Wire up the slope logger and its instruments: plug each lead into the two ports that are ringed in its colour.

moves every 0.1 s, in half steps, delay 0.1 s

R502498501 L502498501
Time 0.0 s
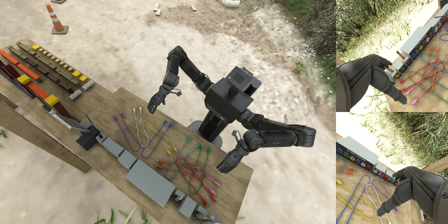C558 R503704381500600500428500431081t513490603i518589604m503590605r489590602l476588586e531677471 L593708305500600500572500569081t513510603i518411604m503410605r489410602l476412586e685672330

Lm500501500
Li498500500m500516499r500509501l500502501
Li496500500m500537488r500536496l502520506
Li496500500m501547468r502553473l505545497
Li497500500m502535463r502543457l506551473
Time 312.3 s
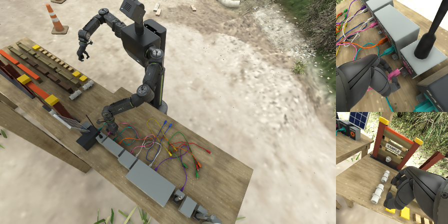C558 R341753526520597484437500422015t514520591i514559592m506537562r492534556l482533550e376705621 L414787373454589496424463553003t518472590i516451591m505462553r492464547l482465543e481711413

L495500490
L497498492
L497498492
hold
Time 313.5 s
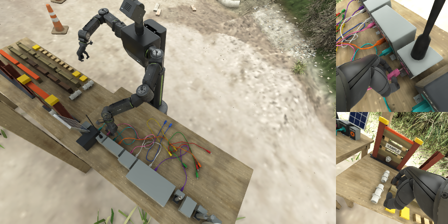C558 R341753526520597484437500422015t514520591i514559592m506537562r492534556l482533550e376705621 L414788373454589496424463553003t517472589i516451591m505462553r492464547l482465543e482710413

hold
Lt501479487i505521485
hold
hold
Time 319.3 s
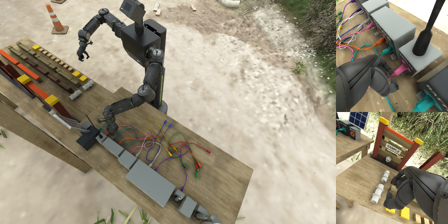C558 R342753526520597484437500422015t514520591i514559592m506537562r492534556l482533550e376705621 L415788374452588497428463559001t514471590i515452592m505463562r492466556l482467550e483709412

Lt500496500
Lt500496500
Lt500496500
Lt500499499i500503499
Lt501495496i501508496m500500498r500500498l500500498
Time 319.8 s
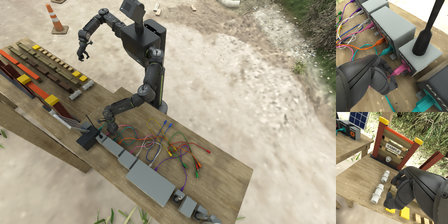C558 R341753526520597484437500422015t514520591i514559592m506537562r492534556l482533550e376705621 L414788374452588497428463559000t514468591i515451592m505463562r492466556l482467550e483709412

Lt501493495i502509495m500500497
Lt501493496r500500497l500500498
Lm500500497l500500498
Lt501494497r500500498
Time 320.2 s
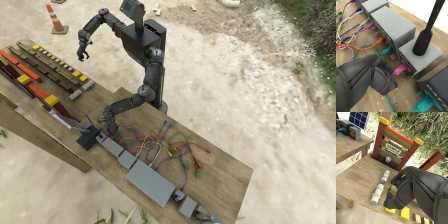C558 R341753526520597484437500422015t514520591i514559592m506537562r492534556l482533550e376705621 L415788374452588497428463559000t515467589i516453591m505463559r492466553l482467548e483710412

Lm500500497r500500498l501500498
L501498498r500500498
hold
L500496497m500500498r500500498l500500498
L498496496t501492496i501508495m500500498r500500498
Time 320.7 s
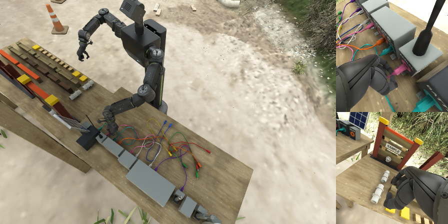C558 R342753526520597484437500422015t514520591i514559592m506537562r492534556l482533550e376705621 L415788374452588497428463559000t515467589i516453591m505463556r492467550l483467546e483710412

L495496493t501490495i501510494m500500498
L494496492t502489494i502511493m500499498r500499499l500499499
L491496489t502488493i501513492
L489496488t503486492i502514491r499499499
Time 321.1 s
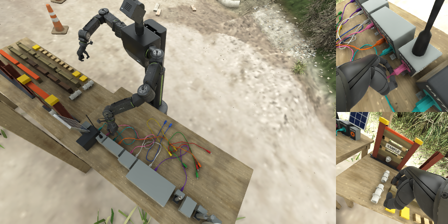C558 R342753527520597484437500422015t514520591i514559592m506537562r492534556l482533550e376705621 L414787374452588497428463558000t514467589i516453591m505462553r492466549l482466544e482710413

L488496487i503515491l500499499
L488496484t503486492r500499499
L484496481r500499499
L484496481r500499499
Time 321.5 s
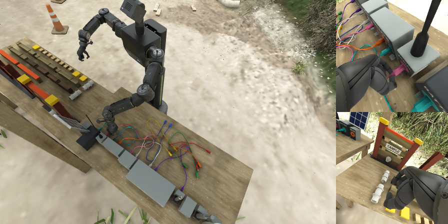C558 R342753527520597483437500422015t514520591i514559592m506537562r492534556l482533550e375705621 L414787373453588497428463558000t512466589i515453591m505462553r492465547l482465543e481710413

Lr500499499
hold
hold
L489496485
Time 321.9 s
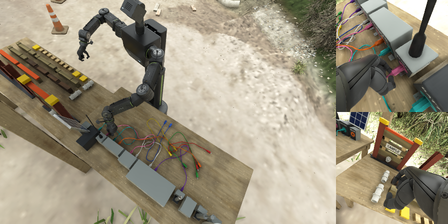C558 R342753527520597483437500422015t514520591i514559592m506537562r492534556l482533550e375705621 L413788373453588497427463558000t511465588i515452592m505462553r492464547l482465543e480711413

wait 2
R515506476504500495500 L495496490
R531514452511500491500 L503498497
R553522421516502485500 L503498500
R565528398520502480500 L504498501i504516489
R578532385521504479500
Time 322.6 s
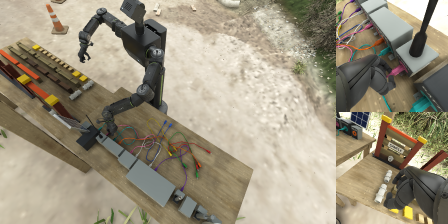C558 R347755520525596489437507423015t514520591i514559592m506537562r492534556l482533550e366702613 L413788373452588497428463558000t512465588i515453592m505462553r492464547l482465543e482710413

R585532378520504477500 L503496500
R591534380517504480500e405466344 Lt503493497i502509493m500500502r500501501l500501501
R595532381514504483500e419470337 L504494495t502505503i500498498m500501506r500501503l501501504
R601534389510504488500e437484337 Lt501513504i498489500m500502507r500502507l500501505
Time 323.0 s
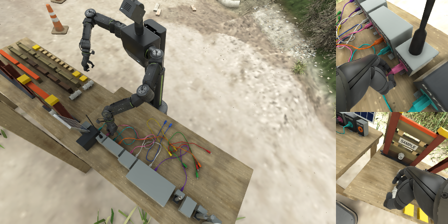C558 R360761501536593499437523426015t514520591i514559592m506537562r492534556l482533550e350697590 L413788374453588497428463559000t513463587i516454592m505462554r492465547l482465543e482710413

R607532395506504490500e455498339 Lt501515504i498489500m500501506r500501505l500501506
R614532403500504494500e469510346 Lt500511502i498491500m500500502
R620532411e481522351 L502494501t500504500i499496500m500500503r500500502
R626532422490502502500e494532354 L503482505i500500499m500500502e498502499
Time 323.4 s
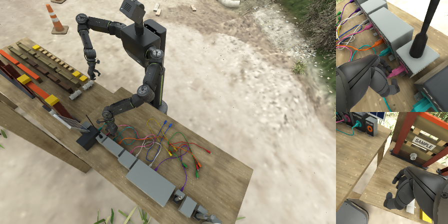C558 R377766485540591502437529428015t514520591i514559592m506537562r492534556l482533550e345697565 L414787373452588497428463558012t514478591i514443592m505464560r492466553l482467550e482710413

R631534428486504504500e507546358 L506466511i500501500r500500502e510480495
R636532435482504508500e517554358 L517444523
R640532442480504511500 L527432536500502500500t500503500i500498500
R642530446477504514500e548574353 L539430550500510497500
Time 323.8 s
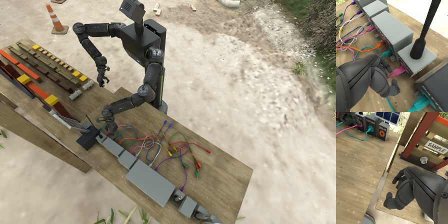C558 R397772473538593496435523427015t514520591i514559592m506537562r492534556l482533550e347704542 L415782375452588497428463559012t514478590i514443592m505464562r492466555l482467550e486706411

R641528450476504516500e564552344 L547438556498520496500t500502500
R626524456477502514500e574526350 L550450552497532495500
R608522461478502513500e580504363 L551462545495542493500
R580516469482502511500e569500396 L549470535494548492500
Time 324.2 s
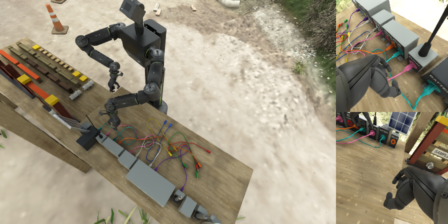C558 R418777465530594484433509426015t514520591i514559592m506537562r492534556l482533550e358711518 L421773382454589501434465567015t514480590i514441591m505464562r492466555l482467550e498700410

R558512476486502509500e556498424 L548474531492550491500
R533506486e536500455 L547476528492550491500
R517504496495500503500e520500477 L549476526491552492500
L550478525492552493500
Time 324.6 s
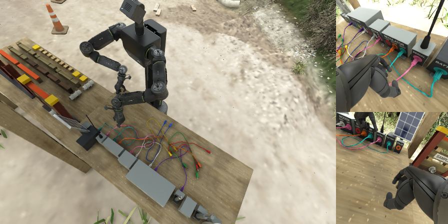C558 R427779461525594477432501427015t514520591i514559592m506537562r492534556l482533550e365711508 L429769387459591509453471583015t514480590i514441591m505464562r492466555l482467550e509697411

L551478526491552495500
L551478526491550495500
L550478525490550496500
L549478526490550496500
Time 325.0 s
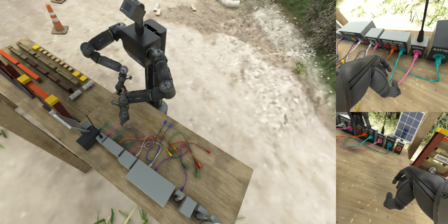C558 R427779461525594476432500427015t514520591i514559592m506537562r492534556l482533550e365711508 L437766391465593515477476595015t514480590i514441591m505464562r492466555l482467550e521697414

L550478525490552496500
L550478525489552498500
L550476525489552498500
L550478525487550499500
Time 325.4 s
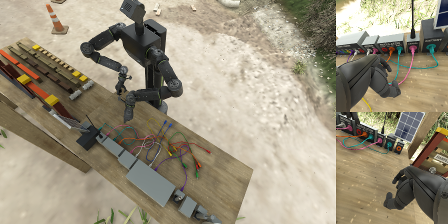C558 R427779461525594476432500427015t514520591i514559592m506537562r492534556l482533550e365711508 L445762395472594518505482598015t514480590i514441591m505464562r492466555l482467550e534698419

L550478525489550501500
L550478525489550501500
L549478526489552501500
L549478526487552502500
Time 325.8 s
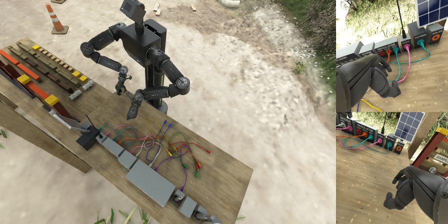C558 R427779461525594476432500427015t514520591i514559592m506537562r492534556l482533550e365711508 L454759398477595519531488594015t514480590i514441591m505464562r492466555l482467550e546700427

L550478525489552504500
L550478525489550504500e558522561
L550478525490550505500
L544480522490544505500
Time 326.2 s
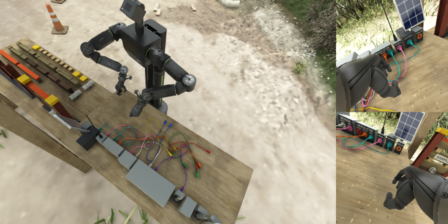C558 R427779461525594476432500427015t514520591i514559592m506537562r492534556l482533550e365711508 L461756402481596519556495583015t514480590i514441591m505464562r492466555l482467550e556703437

L535482520493538505500
L528486516495530503500
L521490513496522502500
L512494508499514502500
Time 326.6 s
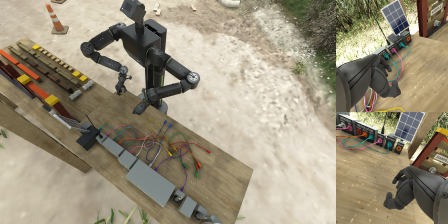C558 R427779461525594476432500427015t514520591i514559592m506537562r492534556l482533550e365711508 L467753405482597519572499570015t514480590i514441591m505464562r492466555l482467550e561705443

L506496505
hold
hold
hold
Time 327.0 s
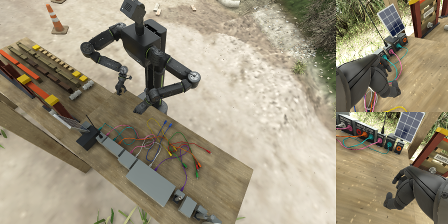C558 R427779461525594476432500427015t514520591i514559592m506537562r492534556l482533550e365711508 L468753405483596520575500566015t514480590i514441591m505464562r492466555l482467550e561705444

hold
hold
hold
L499498504
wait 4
B500503500
B499507501
B499512502
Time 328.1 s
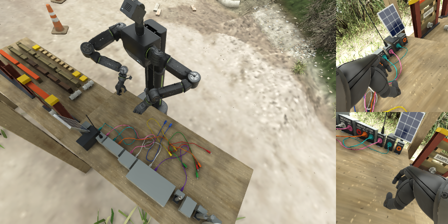C558 R428779460525594476432500427015t514520591i514559592m506537562r492534556l482533550e366711507 L468753405483597520575500566015t514480590i514441591m505464562r492466555l482467550e562705443

R503498500 B498517502
B498522503
B498527503
B498531504
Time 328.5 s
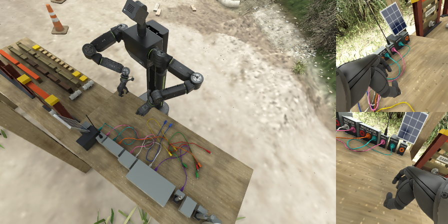C558 R434779455525594477433500426015t514520591i514559592m506537562r492534556l482533550e373711501 L476753401483596520574500567015t514480590i514441591m505464562r492466555l482467550e570705439

B497536504
B496540505
L503498503 B495545506
B495548507
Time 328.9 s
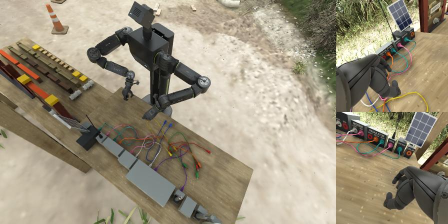C558 R447779445525594477433500425015t514520591i514559592m506537562r492534556l482533550e387711490 L489753391482596519574500568015t514480590i514441591m505464562r492466555l482467550e584705430

B495552507
B495555507
B495558507
B495560507
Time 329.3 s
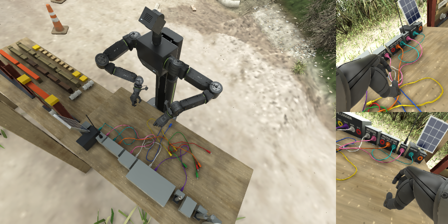C558 R467779431526594477435500424015t514520591i514559592m506537562r492534556l482533550e405711474 L510753378482596519572500569015t514480590i514441591m505464562r492466555l482467550e604705419

B494562508
B494564508
B494566508
B494567508
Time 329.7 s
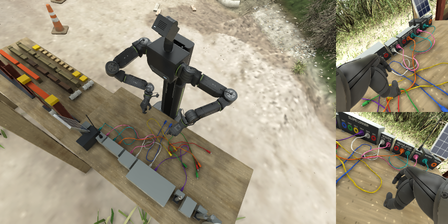C558 R486779417526594478436500423015t514520591i514559592m506537562r492534556l482533550e422711461 L531753365482596519571500571015t514480590i514441591m505464562r492466555l482467550e621705409

B493568509
B493568509
B493568509
B494568509
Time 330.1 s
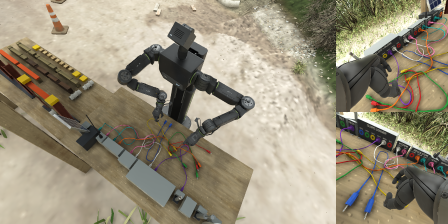C558 R515779398527594479439500421015t514520591i514559592m506537562r492534556l482533550e452711438 L560753347481596518569500573015t514480590i514441591m505464562r492466555l482467550e653705392

B494567509
B494566508
B494564508
B494563508
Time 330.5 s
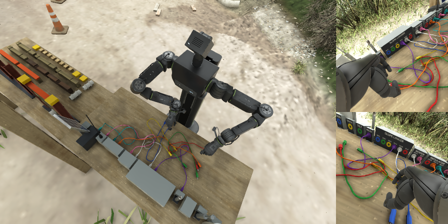C558 R540779382527594479441500420015t514520591i514559592m506537562r492534556l482533550e476711421 L587753332481596518567500574015t514480590i514441591m505464562r492466555l482467550e678705380

B494560508
B494558507
B495554507
B495551506
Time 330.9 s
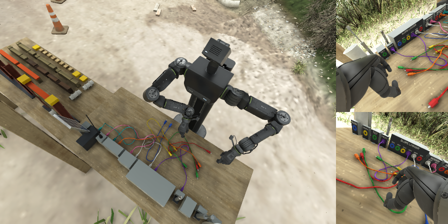C558 R563779369528594480442500418015t514520591i514559592m506537562r492534556l482533550e497711406 L611753320480596517565500576015t514480590i514441591m505464562r492466555l482467550e700705369

B496548506
B496544505
B496540505
B496535505
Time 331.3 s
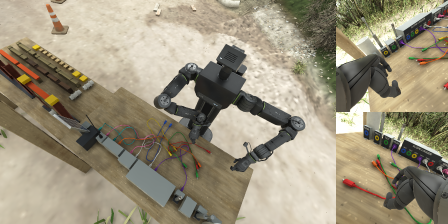C558 R581779358528594481444500417015t514520591i514559592m506537562r492534556l482533550e514711395 L630753310480596517564500577015t514480590i514441591m505464562r492466555l482467550e718705361

B497531504
B498526503
B498522503
B499517502
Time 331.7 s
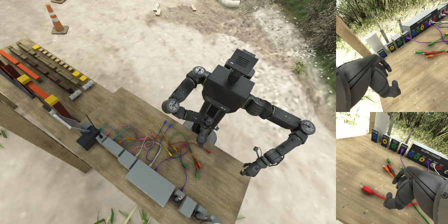C558 R593779352528594481445500417015t514520591i514559592m506537562r492534556l482533550e524711389 L642753304480596517563500577015t514480590i514441591m505464562r492466555l482467550e728705357

B499512502
B500507501
hold
hold
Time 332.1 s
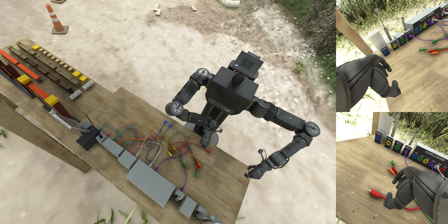C558 R597779349528594481445500416015t514520591i514559592m506537562r492534556l482533550e528711386 L647753302480596517563500578015t514480590i514441591m505464562r492466555l482467550e732705355

hold
hold
hold
R510510498
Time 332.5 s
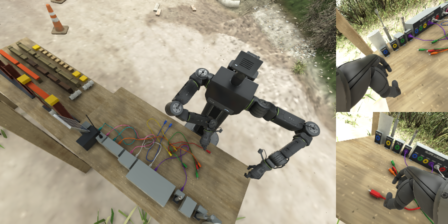C558 R597779350528594481445500416015t514520591i514559592m506537562r492534556l482533550e528711386 L646753302480596517563500578015t514480590i514441591m505464562r492466555l482467550e732705356

R515524495
R527548487500498500500
R536566483e541548483
R532568485e539546486
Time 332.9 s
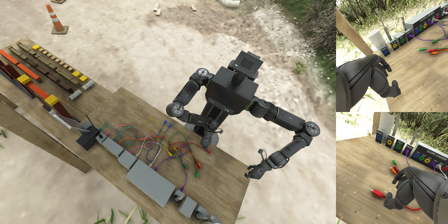C558 R600783348529594481445500416015t514520591i514559592m506537562r492534556l482533550e532716385 L646753302480596517563500578015t514480590i514441591m505464562r492466555l482467550e732705355

R519560493e528538492
R508546499498500499500e513536503
R503538503e504538511
R500528503e498536514
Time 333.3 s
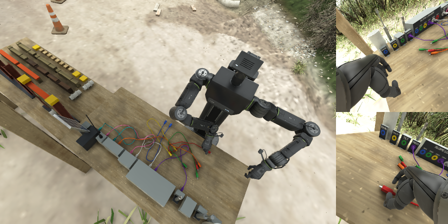C558 R603793346529594481446500416015t514520591i514559592m506537562r492534556l482533550e535722384 L647753302480596517563500578015t514480590i514441591m505464562r492466555l482467550e732705355

R499522502e497532516
Re498522511
R499506502
hold
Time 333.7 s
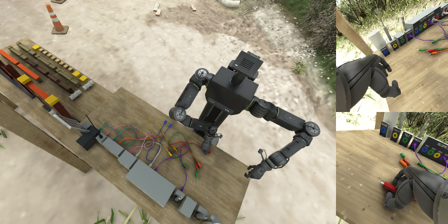C558 R603796346529594481446500416015t514520591i514559592m506537562r492534556l482533550e535726386 L646753302480596517563500578015t514480590i514441591m505464562r492466555l482467550e732704355

hold
hold
Rt501505500i500495500
hold
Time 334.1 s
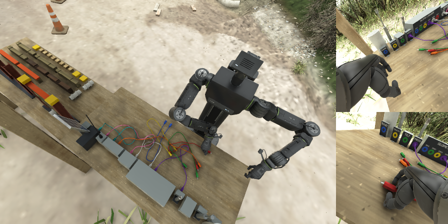C558 R603796346529594481446500416014t514521591i514558592m506537562r492534556l482533550e535726386 L646753302480596517563500578015t514480590i514441591m505464562r492466555l482467550e732704355

Ri501495500
Ri500495500
Rt500501500i500495500
Rt500502500i501495500
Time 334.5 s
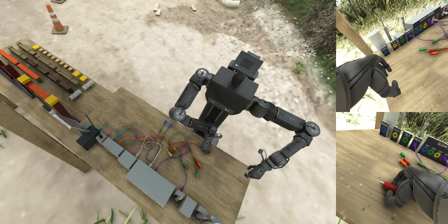C558 R603796346529594481446500416007t515525591i515552592m506537562r492534556l482533550e535726386 L646753302480596517563500578015t514480590i514441591m505464562r492466555l482467550e732704355

R500500503t500499499i500499499
Rt501508496i502492495m500500499r500500499l500500499
Rt502517490i503484489m500500497r500500497l500500498
Rt503523486i504480485
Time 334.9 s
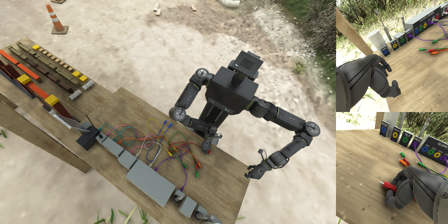C558 R603797346529594481446500416004t515526589i516549590m506537561r492534554l482533549e535726387 L646753302480596517563500578015t514480590i514441591m505464562r492466555l482467550e732704355

Rt503521488i504481487m500500497l500500498
Rt504522488i504480486m500500497r500500498l500500498
Rr500500498
Rm500500497r500500498l501500498
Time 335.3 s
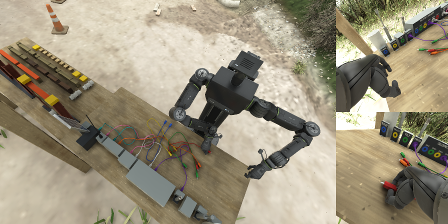C558 R603797346529594481446500416003t515528590i515549591m506537557r492534552l482533547e535726387 L646753302480596517563500578015t514480590i514441591m505464562r492466555l482467550e732704355

hold
Rt503522486m500500498r500500498l500501498
Rm500500498r500500498l500500498
hold
Ri505479485m500501498r500501498l500501499
